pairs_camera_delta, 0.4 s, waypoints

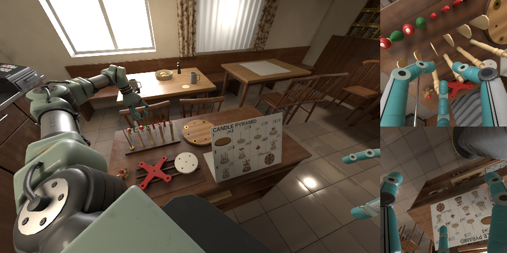R 391 138 258, 0 74 67, -80 -40 44, 142, tips 0 -82 147, 71 41 147, -71 41 147. L -286 -63 741, 23 75 62, 90 -40 16, 34, tips 0 25 147, 21 -13 146, -22 -13 146. Base. Head 37 42. Camera 668, 0 -74 -68

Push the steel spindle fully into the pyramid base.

R: position x=+0 y=+0 z=+0 rotation rx=+0.1 ry=+0.0 rz=+0.0 | L: position x=-96 y=+23 z=-22 rotation rx=-10.3 ry=-10.7 rz=-8.8 grip=+1 thumb thumb_x=+0 thumb_y=-1 thumb_z=-1 index index_x=+0 index_y=+0 index_z=+0 middle middle_x=+0 middle_y=+0 middle_z=+0 | base forward=+0 left=+0 turn_left=+0.0
